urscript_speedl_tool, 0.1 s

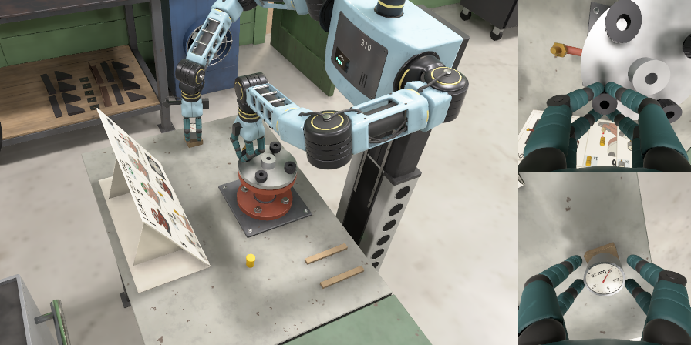R -151 1023 1196, 0 100 0, -12 0 99, 56, tips 18 -36 131, 19 36 131, -19 36 131, -19 -36 131. L 25 901 964, 0 100 0, 59 0 -80, 0, tips 19 8 130, 19 -9 130, -19 -9 130, -19 9 131. Base. Camera 1073, 5 71 70, 100 -6 0

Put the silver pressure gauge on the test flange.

speedl(in_tool([0.000, 0.000, 0.000, 0.00, 0.00, 0.00]), a=5) # right
rq_move(180) # right
set_thumb([0.000, 0.035, 0.000]) # right
set_index([0.000, -0.033, 0.000]) # right
set_middle([0.000, -0.033, 0.000]) # right
set_ring([0.000, 0.033, 0.000]) # right
speedl(in_tool([-0.003, -0.002, -0.006, 0.00, 0.00, -0.41]), a=5) # left
rq_move(249) # left
set_thumb([-0.003, 0.042, 0.008]) # left
set_index([0.000, -0.048, 0.010]) # left
set_middle([0.000, -0.053, 0.009]) # left
set_ring([0.000, 0.049, 0.010]) # left
set_base([0.000, 0.000, 0.00])
